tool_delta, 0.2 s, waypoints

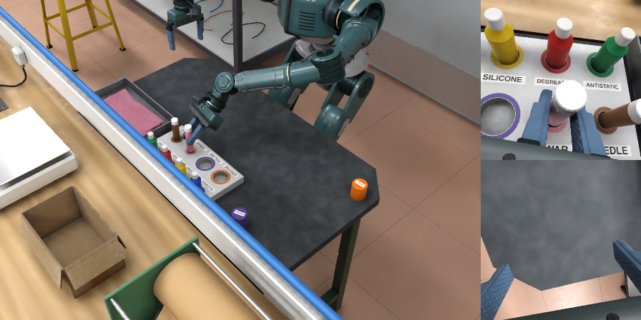R -201 1047 1641, 0 99 -12, -75 -8 -65, 110. L -173 1129 1230, -59 72 -37, -53 -1 85, 21. Base. Camera 1212, -1 71 71, 100 1 0

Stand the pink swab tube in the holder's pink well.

R501500500 L497500503500500500497 B500501500
